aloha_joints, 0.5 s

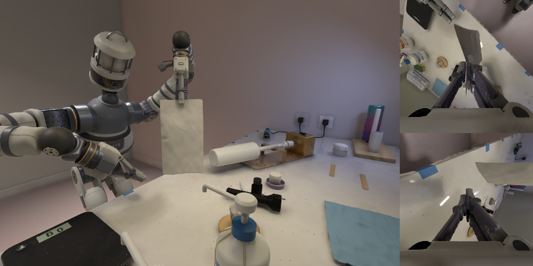R joints 125 67 81 112 -55 -44 48, 454 -132 74, 23 76 -61, 19 59 79, 0. L joints 162 25 82 77 -54 -91 96, 452 66 294, 21 -25 -95, -61 73 -32, 1. Torso joints 347. Camera 915 -441 337, -58 78 -23, 80 60 1
[2.828, 0.429, 1.432, 1.343, -0.934, -1.590, 1.672, 0.01, 2.176, 1.165, 1.418, 1.960, -0.964, -0.764, 0.836, 0.00, 0.347]

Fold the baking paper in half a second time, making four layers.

[2.801, 0.439, 1.446, 1.378, -0.960, -1.565, 1.698, 0.00, 2.180, 1.166, 1.420, 1.961, -0.964, -0.766, 0.839, 0.00, 0.346]
